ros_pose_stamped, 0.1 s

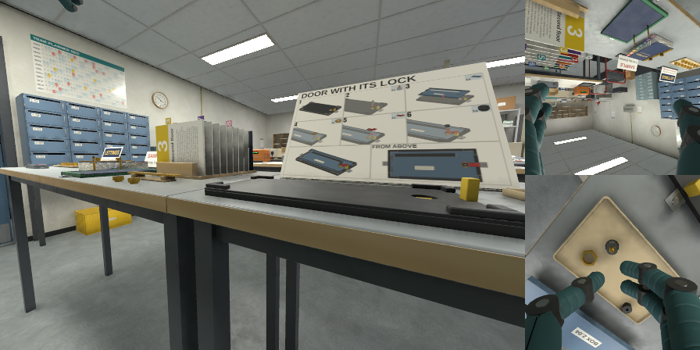R 462 -154 93, 1 1 -100, 58 82 2, 16, tips 0 -17 146, 12 16 147, -12 16 147. L 206 578 335, 65 58 -50, -63 78 8, 126, tips 0 75 145, 12 -74 147, -12 -74 147. Base. Camera 166 53 58, 81 58 -9, 58 -81 0
right_pose: {position: {x: 0.4621, y: -0.1542, z: 0.0931}, orientation: {x: 0.303, y: 0.953, z: 0.007, w: 0.003}}
right_gripper: {position: 0.0160}
right_thumb: {thumb_x: 0.0000, thumb_y: -0.0171, thumb_z: 0.1456}
right_index: {index_x: 0.0115, index_y: 0.0160, index_z: 0.1469}
right_middle: {middle_x: -0.0115, middle_y: 0.0160, middle_z: 0.1469}
left_pose: {position: {x: 0.2064, y: 0.5780, z: 0.3348}, orientation: {x: -0.270, y: 0.822, z: 0.199, w: 0.461}}
left_gripper: {position: 0.1261}
left_thumb: {thumb_x: 0.0000, thumb_y: 0.0751, thumb_z: 0.1454}
left_index: {index_x: 0.0115, index_y: -0.0740, index_z: 0.1466}
left_middle: {middle_x: -0.0115, middle_y: -0.0740, middle_z: 0.1466}
base: {forward: 0.0000, left: 0.0000, turn_left: 0.000}

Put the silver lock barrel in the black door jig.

right_pose: {position: {x: 0.4607, y: -0.1531, z: 0.0907}, orientation: {x: 0.305, y: 0.952, z: 0.005, w: 0.002}}
right_gripper: {position: 0.0165}
right_thumb: {thumb_x: 0.0000, thumb_y: -0.0174, thumb_z: 0.1457}
right_index: {index_x: 0.0115, index_y: 0.0163, index_z: 0.1470}
right_middle: {middle_x: -0.0115, middle_y: 0.0163, middle_z: 0.1470}
base: {forward: 0.0000, left: -0.0001, turn_left: 0.000}
